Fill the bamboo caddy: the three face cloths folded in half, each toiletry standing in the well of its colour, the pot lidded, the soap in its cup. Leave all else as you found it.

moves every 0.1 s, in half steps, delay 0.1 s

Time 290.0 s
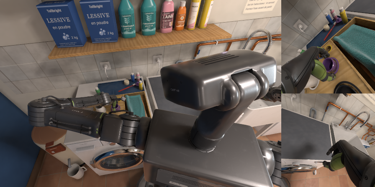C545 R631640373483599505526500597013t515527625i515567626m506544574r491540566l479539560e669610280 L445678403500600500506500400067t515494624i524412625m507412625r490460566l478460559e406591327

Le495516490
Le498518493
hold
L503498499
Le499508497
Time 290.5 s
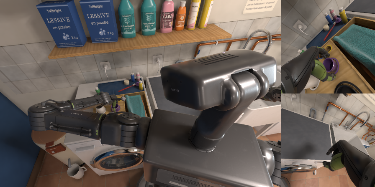C545 R631640373483599505526500597013t515527625i515567626m506544574r491540566l479539560e669610280 L445679403500600499506499400067t515494624i524412625m507412625r490460566l478460559e406594325

hold
hold
hold
L501486498
L501474498
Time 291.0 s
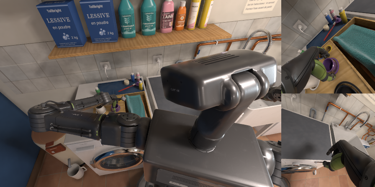C545 R631640373483599505526500597013t515527625i515567626m506544574r491540566l479539560e669610280 L445678403500600499506499400067t515494624i524412625m507412625r490460566l478460559e406595324

L500466500
L502460505t500499500
L515454523t500494500i500502500m500503500r500500499
L530454541t500497500i500503500r500500501
L539466550t500495500r500500499
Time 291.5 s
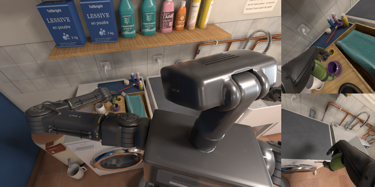C545 R631640372483599505526500597013t515527625i515567626m506544574r491540566l479539560e669610280 L446669405500600500506500400065t515493624i524412625m507413625r490460566l478460559e405594323

L542476555502502501500t500499500i500503500m500502500r500500501
L546482555t500496500m500502500r500500499
L549484554500502500500t500499500i500502500m500502500r500500501
L551486554500502500500t500496500i500502500m500502500r500500499
L552486557502504501500t500501500i500501500m500501500r500500501
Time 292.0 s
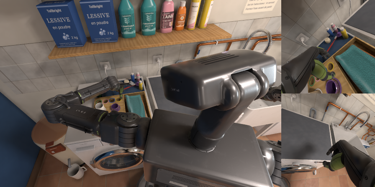C545 R631640373483599505526500597013t515527625i515567626m506544574r491540566l479539560e669610280 L460663421500600499504499400056t515488624i524417625m507417625r490460566l478460559e411604343

L552488557t500495500i500502500m500503500r500500499
L552490557502502501500t499500500i500501500m500501500r500500501e538518567
L552492555t500495500i500503500m500502500r500500499
L552492557502502501500t500501500i500501500r500500501
L551498559500504500500i500501500
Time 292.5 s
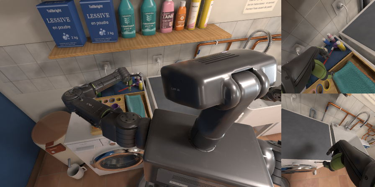C545 R632640373483599505526500597013t515527625i515567626m506544574r491540566l479539560e669610280 L473661436500600500502500400051t515485624i524419625m507419625r490460566l478460559e419608358

L552500563i500501500m500501500
L552502563502502501500
L547506557
L534514540502502501500
L522524523
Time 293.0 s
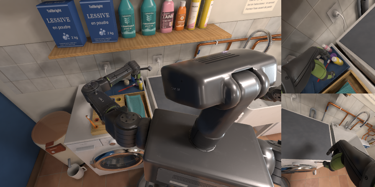C545 R632640373483599505526500597013t515527625i515567626m506544574r491540566l479539560e669610280 L488662455500600499499499400051t515486624i524420625m506420625r490460566l478460559e437614375

L509538510e517512511
L503546503e509512503
L502540501
L503532499
L501518498
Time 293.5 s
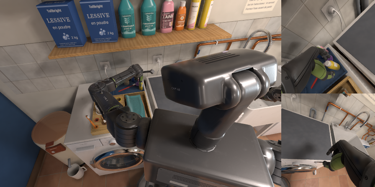C545 R632640373483598505526500597013t515527625i515567626m506544574r491540566l479539560e669609280 L490672457500600500499500400051t515486624i524420626m506420625r490460566l478460559e439616376

hold
hold
L499496497t500495500i500505500m500505500
L501496496t500489500i500511500m500511500
Lt500488500i500512500m500512500
Lt500489500i500511500m500511500
